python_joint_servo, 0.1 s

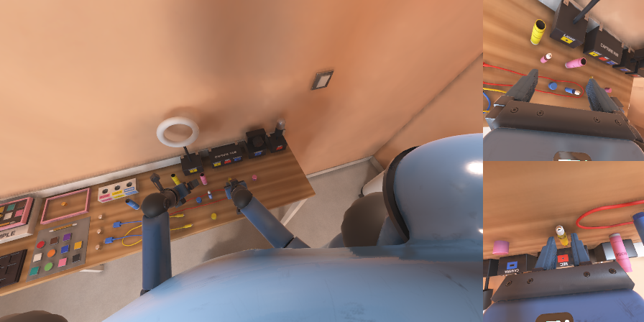R joints -24 -12 98 -18 -48 28, 483 -94 824, 67 4 -74, -6 100 0, 30. L joints -10 -12 121 11 -74 -160, 469 106 939, 54 -28 -79, 6 -93 37, 94. Torso joints 745. Base. Camera 96 -21 1656, 51 -16 -85, -30 -95 0
right.servo_j([-0.418, -0.203, 1.714, -0.320, -0.837, 0.492])
right.gripper.move(0.030)
left.servo_j([-0.172, -0.208, 2.118, 0.196, -1.287, -2.791])
left.gripper.move(0.094)
torso.move(0.745)
base.move(0.000, 0.000, 0.000)

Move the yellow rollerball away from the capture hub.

right.servo_j([-0.418, -0.200, 1.696, -0.323, -0.823, 0.498])
